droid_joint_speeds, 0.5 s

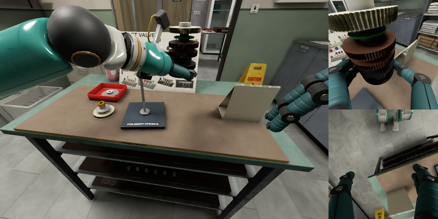R joints 98 56 -83 122 91 -79 -3, 370 -107 195, 0 0 -100, 0 100 0, 126, tips 0 -75 146, 12 74 147, -12 74 147. L joints 24 47 -29 129 7 -51 126, 505 151 188, 86 -34 -38, -41 -90 -13, 69, tips 0 29 146, 12 -59 147, -12 -54 147. Torso joints 468. Base. Camera 184 41 305, 70 38 -60, 47 -88 0

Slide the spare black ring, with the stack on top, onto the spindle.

[-0.01, -0.01, -0.01, -0.01, 0.00, 0.01, -0.01, 0.00, 0.000, 0.000, 0.000, 0.000, 0.000, 0.000, 0.000, 0.000, 0.000, -0.26, 0.46, 0.44, 0.34, 0.33, -0.04, 0.14, 0.57, 0.000, 0.000, 0.000, 0.000, 0.000, 0.000, 0.000, 0.000, 0.000, 0.003, 0.000, 0.000, 0.000]
